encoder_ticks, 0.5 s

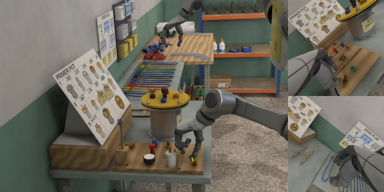R joints 71 95 -72 114 -105 52 -136, 562 -371 303, 1 0 -100, 100 1 1, 44, tips 14 20 134, 26 81 135, 7 81 136, -11 44 71. L joints -7 59 -26 134 23 -59 38, 444 326 69, 0 -1 -100, -96 26 -1, 13, tips 15 -30 134, 16 -71 135, 7 -47 81, -11 -44 71. Torso joints 812. Base. Camera 365 1464 687, 18 -92 -34, -98 -17 -6
2857,3127,1233,3340,856,2638,500,44,14,20,134,26,81,135,7,81,136,-11,44,71,1963,2717,1747,3576,2309,1374,2485,13,15,-30,134,16,-71,135,7,-47,81,-11,-44,71,812,0,0,2048

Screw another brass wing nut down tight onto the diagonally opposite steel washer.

2857,3127,1233,3340,856,2639,500,45,14,21,134,26,81,135,7,81,136,-11,44,71,1921,2715,1755,3573,2286,1397,2485,13,15,-30,134,15,-72,136,7,-47,81,-11,-44,71,812,0,0,2048
